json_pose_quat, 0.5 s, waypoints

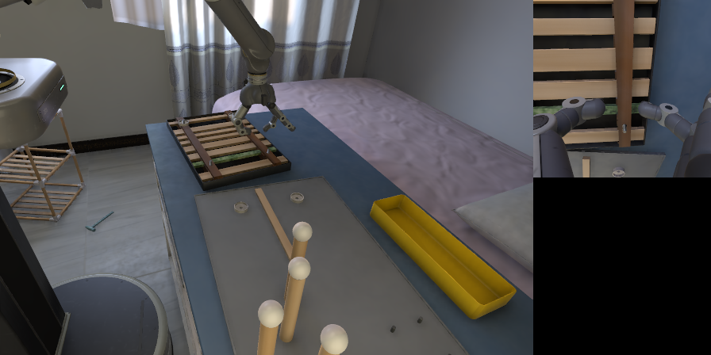R 660 281 859, 5 0 -100, 99 16 5, 43, tips 0 -34 158, 30 121 160, 0 32 160, -30 119 162. Base. Camera 406 -676 1366, 25 78 -57, 96 -25 7
{"arm": {"position": [0.660, 0.281, 0.859], "rotation": [0.019, 0.649, 0.761, 0.017], "gripper": 0.043, "thumb": [0.000, -0.034, 0.158], "index": [0.030, 0.121, 0.160], "middle": [0.000, 0.032, 0.160], "ring": [-0.030, 0.119, 0.162]}, "base": [0.000, 0.000, 0.000]}

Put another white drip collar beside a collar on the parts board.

{"arm": {"position": [0.621, 0.477, 0.865], "rotation": [0.018, 0.627, 0.779, 0.018], "thumb": [0.000, -0.035, 0.158], "index": [0.030, 0.124, 0.157], "ring": [-0.030, 0.124, 0.156]}}
